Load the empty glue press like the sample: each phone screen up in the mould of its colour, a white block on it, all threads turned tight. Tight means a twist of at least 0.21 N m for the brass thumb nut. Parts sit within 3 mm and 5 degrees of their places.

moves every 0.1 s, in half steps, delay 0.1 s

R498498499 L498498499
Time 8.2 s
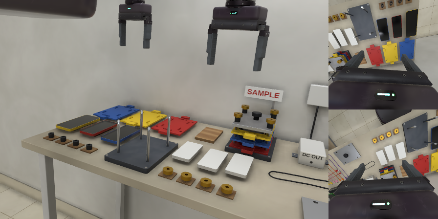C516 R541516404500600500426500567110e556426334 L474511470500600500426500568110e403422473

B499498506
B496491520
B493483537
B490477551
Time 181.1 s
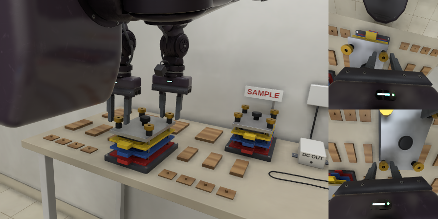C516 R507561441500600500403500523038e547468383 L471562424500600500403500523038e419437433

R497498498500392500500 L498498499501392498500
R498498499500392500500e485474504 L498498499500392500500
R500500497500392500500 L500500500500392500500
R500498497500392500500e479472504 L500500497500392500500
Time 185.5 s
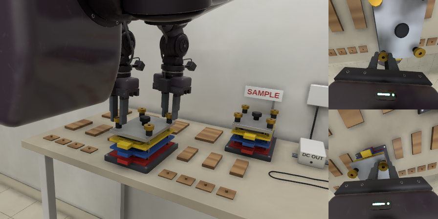C516 R507562441500600500571500430027e547466383 L471562424500600500571500430027e413448442

R499500494500614500500e498504503 L500498500500616500500
R498500496500616500500e498504503 L500498500501616498500
R498500496499616502500e498504503 L500498500501616498500e508488489
R498500496499614502500e496500502 L500498500500614500500e505496496
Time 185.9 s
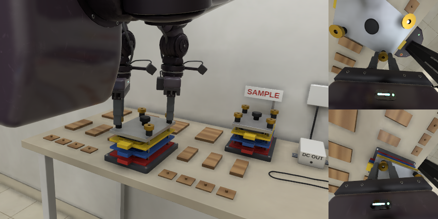C516 R507562441500600500490500400027e547467383 L471562424500600500490500401027e416442438

R498500496500616500500e498500503 L500498500500614500500e503502500
R500500497500616500500e496500502 L500498500500616500500e503500500
R500500497500614500500e498504503 L500498500500616500500e502502501
R500500497500616500500e498504503 L498498499501616498500e501500498
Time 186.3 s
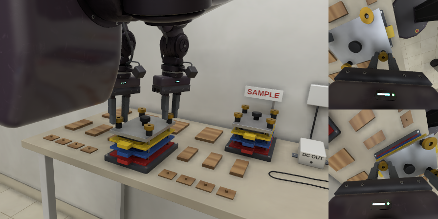C516 R507562440500600500416500445027e547466383 L471562424500600500416500445027e416441437

R500500497500616500500 L498498499501616498500
R500500497500614500500e503520502 L498498499500614500500
R500500497500608500511e498504503 L500498497502608501511
R500500497500568500500 L498498499502566501500
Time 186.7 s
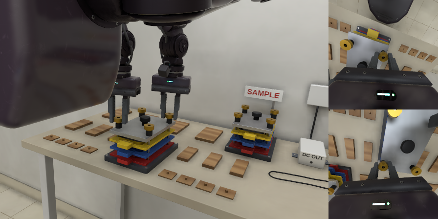C516 R507562440500600500405500530027e547469383 L471562424500600500405500530027e418439435

L498498499500522500500
hold
hold
R498498499
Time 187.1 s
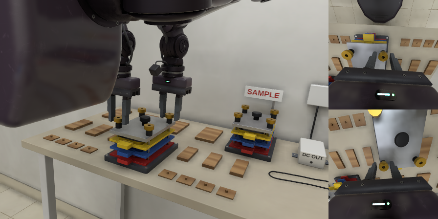C516 R507562440500600500412500548038e547469383 L471562424500600500412500548038e419437433

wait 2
R498498499500454500500 L500500497500454500500
R498498499500408500500e489476502 L500500497500406500500
R498498499500394500500 L498500499500392500500
R498498499500392500500 L498498499500392500500
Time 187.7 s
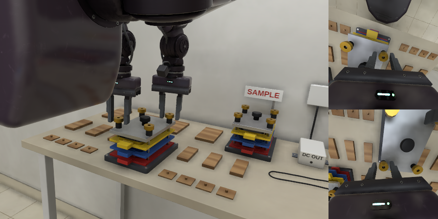C516 R507562440500600500401500515038e546466384 L471562424500600500401500514038e417439435

R500498497500392500500e485474504 L500498497500392500500
R500498497500392500500 L500498497500392500500
R500498497500392500500e480472503 L498500499500392500500e492524517
R500498497500392500500 L498500499500392500500
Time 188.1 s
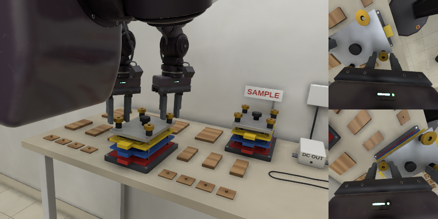C516 R507562441500600500423500436038e543460384 L471562424500600500423500436038e414445440

R498498499500392500500 L500498497500392500500
R498498499500392500500 L500498497500392500500
R500498497500392500500 L498500499502392501500e496524512
R500498497502392501500e494496501 L498500499502392501500
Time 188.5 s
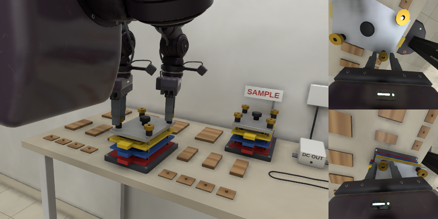C516 R507562440500600499496499400038e540454384 L471562424500600500496500400038e412451444

R500498497500392500500e503508502 L500498497500392500500
R500498497500392500500e500506503 L502498497500392500500
R500500497500392500500e499502502 L500500497500392500500
R500500497500392500500e496500502 L498500499500392500500
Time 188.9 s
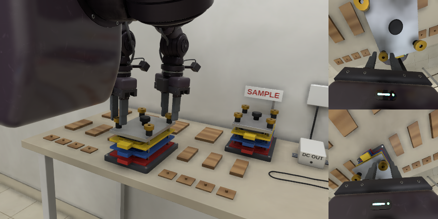C516 R507562440500600500572500430038e539453384 L471562424500600500572500430038e410456446

R498498499500392500500e498502503 L498498499501392498500
R500498497500392500500e500506503 L500498497500392500500
R501498498502392501500e499500502 L500500497500392500500
R500498497500392500500e499502502 L500500497500392500500
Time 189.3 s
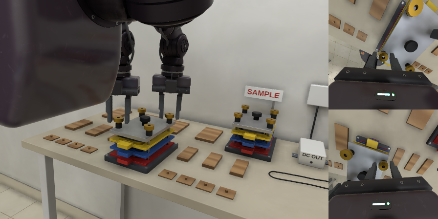C516 R507562440500600500600500507038e539453384 L471562424500600500600500507038e408461448

R500498497500392500500e500506503 L500498497500392500500
R498500499500392500500e498502503 L498498499500392500500e503504500
R498498499500392500500e498502503 L500498497500392500500e507494498
R500498497500392500500e496500502 L500500497500392500500
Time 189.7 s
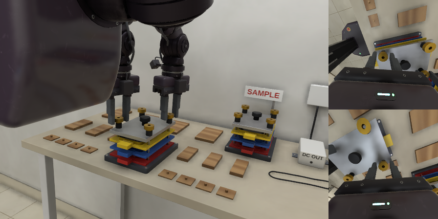C516 R507562440500600500562500579038e539453384 L471562424501600500562500579038e407464449

R501498498500392500500e496500502 L500500497500392500500e502504501
R498498499500392500500 L500498497500392500500e504494498
R498498499500392500500 L500498497500392500500
R500500497500400500462 L498498499500400500462e496516505
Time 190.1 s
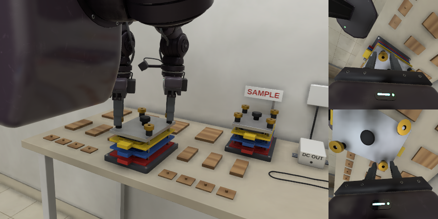C516 R507562441500600500483500599038e538451384 L471562424500600501483500598038e408464449

R500498497500440500500 L498498499498440499500
R500498497500484500500 L500500497500484500500
R500500497500504500500 L500500497500504500500
R500500497500516500500 L501498498500516500500
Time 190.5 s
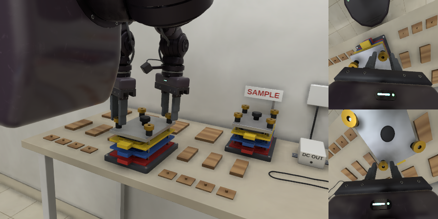C516 R507562441500600500440500580038e534448384 L470562424500600500440500580038e407466449

R500498497500554500500 L500498497500554500500
R500498497500594500500 L498498499500594500500e508480493
R501498496500612500500 L498498499502612501500
R501498496500616500500 L498498499502616501500
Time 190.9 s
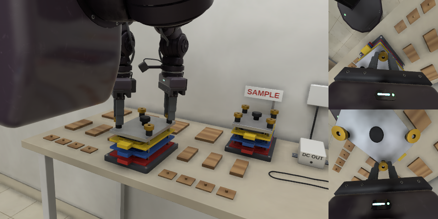C516 R507562441500600500477500597025e537451384 L471562424500600500477500597027e408464449

R501498496500616500500 L498498499500616500500e506476492
R501498496500616500500 L498498499500616500500
R501498496500616500500 L498498499502616501500
R501498496500616500500 L498498499502614501500e511474488
